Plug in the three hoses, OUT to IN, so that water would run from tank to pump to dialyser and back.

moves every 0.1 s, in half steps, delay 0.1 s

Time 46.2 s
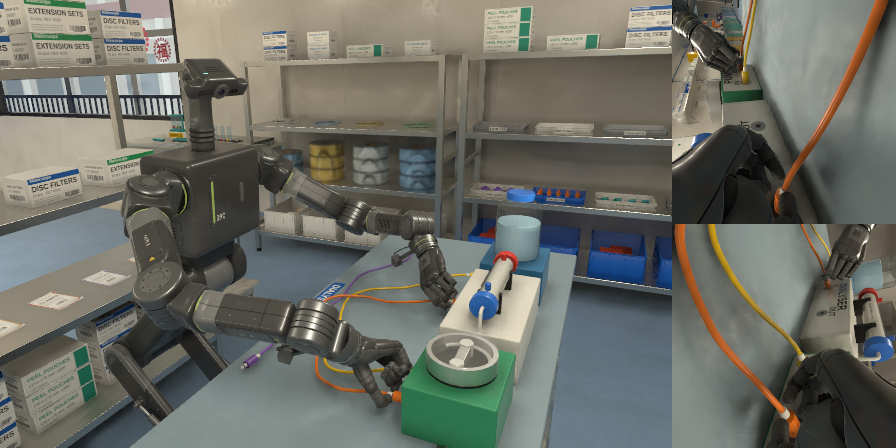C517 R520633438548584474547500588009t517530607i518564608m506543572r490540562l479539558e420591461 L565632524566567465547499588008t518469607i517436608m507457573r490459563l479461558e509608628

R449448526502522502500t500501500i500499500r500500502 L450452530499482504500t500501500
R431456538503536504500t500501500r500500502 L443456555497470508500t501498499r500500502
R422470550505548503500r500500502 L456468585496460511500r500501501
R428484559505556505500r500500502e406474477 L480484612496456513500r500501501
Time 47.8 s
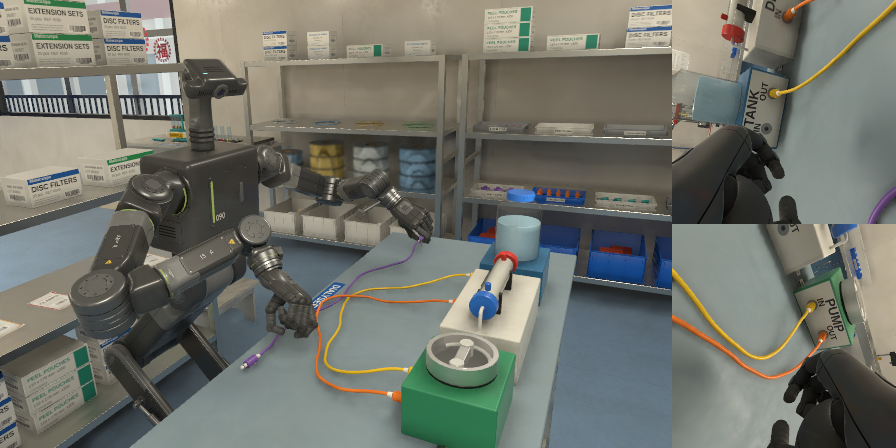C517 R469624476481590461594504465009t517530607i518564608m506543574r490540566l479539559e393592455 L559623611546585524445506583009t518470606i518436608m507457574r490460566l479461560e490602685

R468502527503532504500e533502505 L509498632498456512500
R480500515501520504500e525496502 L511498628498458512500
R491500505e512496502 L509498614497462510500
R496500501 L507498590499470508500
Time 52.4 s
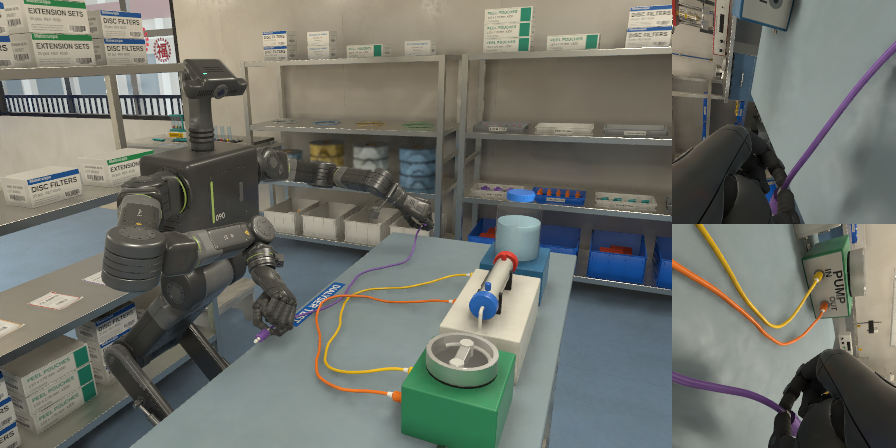C517 R462626483469580449590507457000t518537606i519552608m506544568r490540560l479540554e410571454 L565625644535580549419499559000t518464606i520447608m507457567r490460560l479460554e482589697

R598484520504442497500t500506497i501494497m500500497r500501498l500501498 L526484413498562502500t500494497i500507496m500500497l500499498
R598486520503440495500t500507496i501493496m500500497 L524484414498562500500t500493497i500508496m500499498
R598486520503438495500t500508496i501492495m500501498r500501498l500501499 L525482411498562500500t500492496i501509495r499499499l500499499
R598486518503438495500t501509495i502492495m500501498r499501499l500501499 L526484413498562502500t501491495m500499499r499499499l500499499
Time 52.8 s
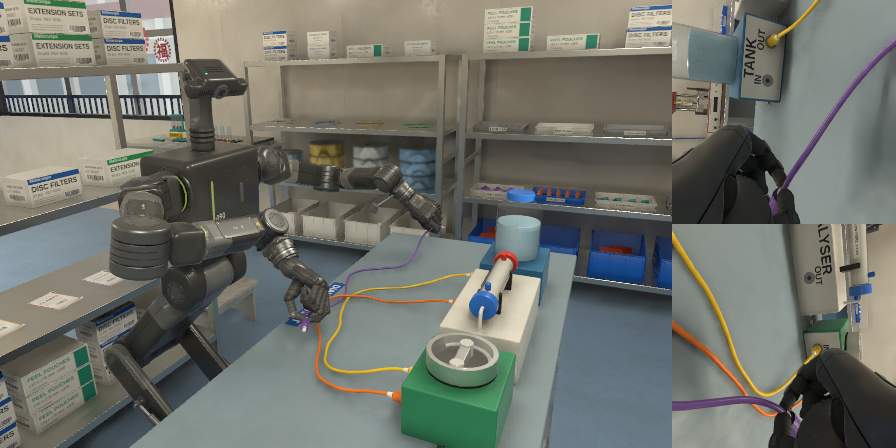C517 R482622487492582443600506496000t518538606i519552608m506544564r490541558l479540552e413566455 L571622626551581530451498587000t518464606i519447608m507456564r490459557l479459552e487592693

R598486518503440495500t501510494i502491494r499501499 L526484415498562502500t501490495i502510494
R598486518503440495500r499501499l500501499 L528484417498564500500r500499499
R600486518505440495500t500510495r500501499 L528482415498564500500
R599486516506438497500r500502499 L528482413498564500500r500499499
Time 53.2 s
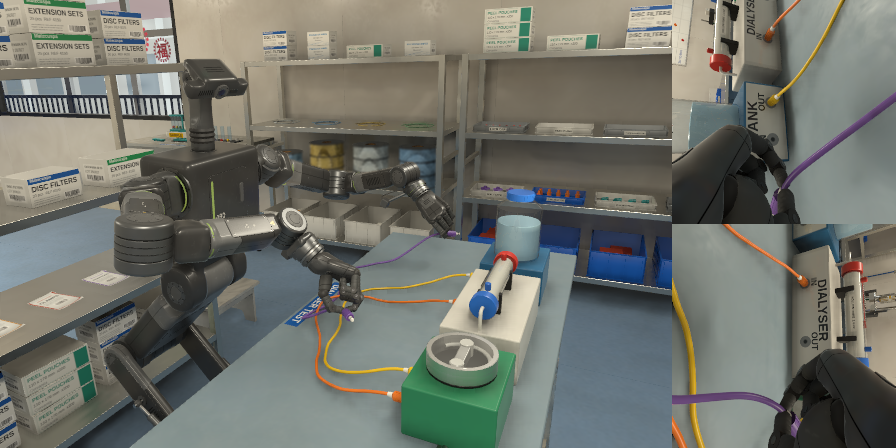C517 R503620491516582446593505536000t518538606i519551607m506545563r490542556l478542551e415565455 L577620608557582506492498600000t518464606i520448608m507455563r490458556l478458551e495596683

R599486516506438497500 L526484417498560502500
R597486514503440495500 L523486426498554500500
R591486513503444495500 L518486443500544500500
R583486512503450495500 L510488460500532498500
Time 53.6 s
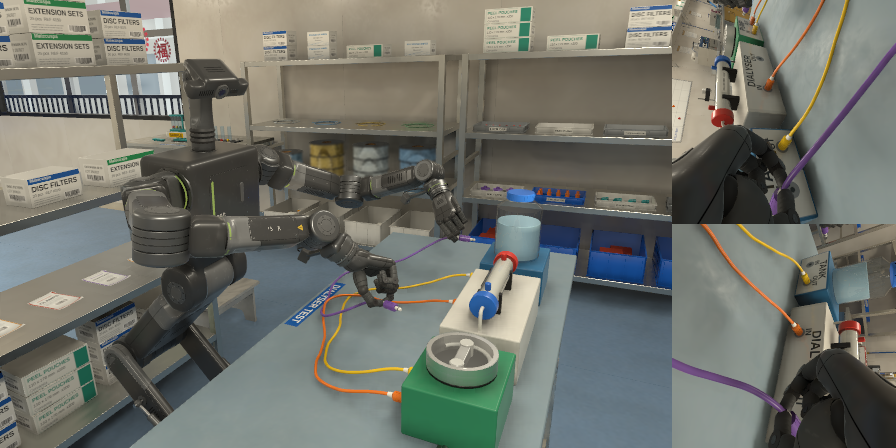C517 R526618494539584461568503573000t518539606i519552607m506545563r490543556l478542551e424562459 L583617590553583481533500594000t518464606i520448608m507455563r490457556l478458551e508597663

R568486510503460495500 L505492477500518500500t500491496i501509495
R546490507501472496500 L501496490500508500500t500494497i501506496
R525494504502482498500 Lt500495498i500505497
hold
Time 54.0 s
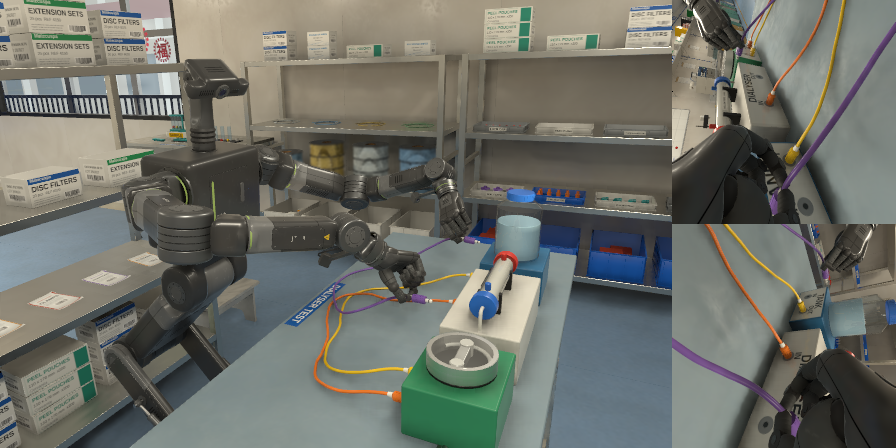C517 R537616496547583471552500586000t518539606i519552607m506545563r490543556l478542551e430563463 L584616587551583477542500591000t518464607i520447609m507455563r490457556l478458551e510596658

R500498500t500506497i501494497e505498503
Rt500504498i501496498
Lr500500501
hold
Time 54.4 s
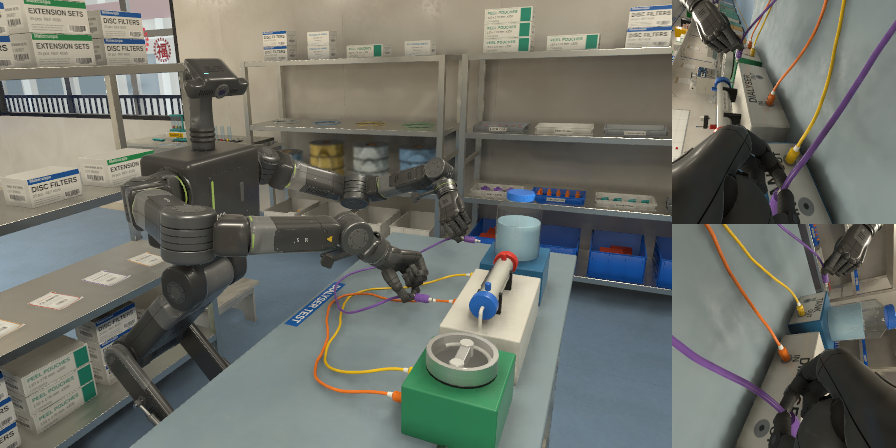C517 R538616496548583473550500587000t518538606i519552608m506545563r490543556l478542551e431563463 L584616587552582477542500591000t518464607i519447608m507455563r490457556l478458551e510596658

Rr500499501 Lm500500501
Rm500500501l500500501
R496496501 L496496501
hold
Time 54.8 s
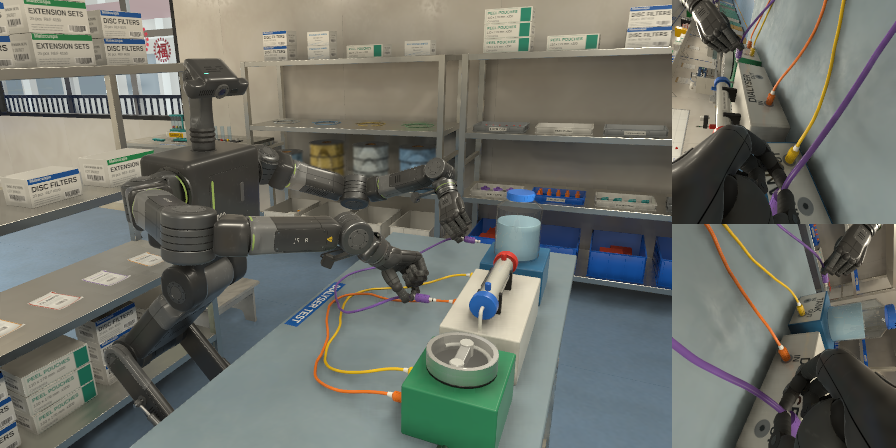C517 R538616496548583473550500587000t518538606i520552608m506545563r490542557l478542551e432564463 L584616587552582477541500591000t518464607i519447608m507455564r490458557l478458551e510596658

hold
hold
R500512500 L499510496500502498500
R504528501 L501526492497502496500
R508550503500500502500 L502548488497504494500
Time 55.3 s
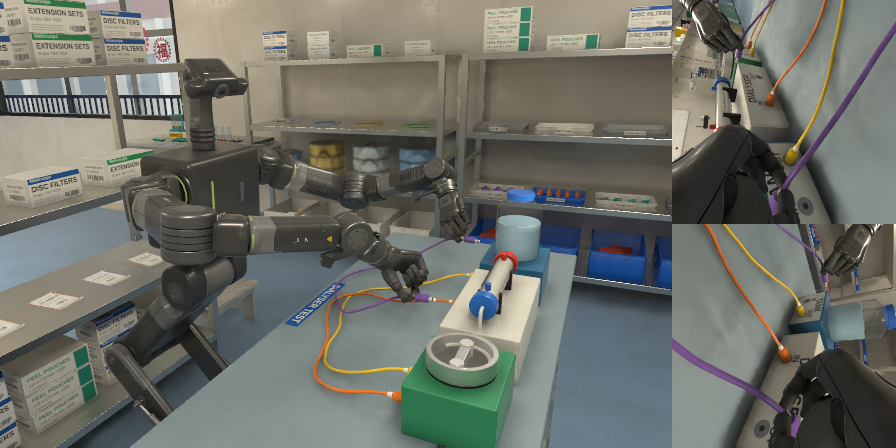C517 R538616497548583473550500587000t518538606i520552608m506545564r490542557l478542552e432564463 L584617587552582476542500591000t518464607i519447608m507455564r490458557l478458551e510596658

R512564502503500504500 L506562485497506492500
R516566502 L510562484497508492500
R520556499 L512556482497506492500
R518536495500500500500 L514534486
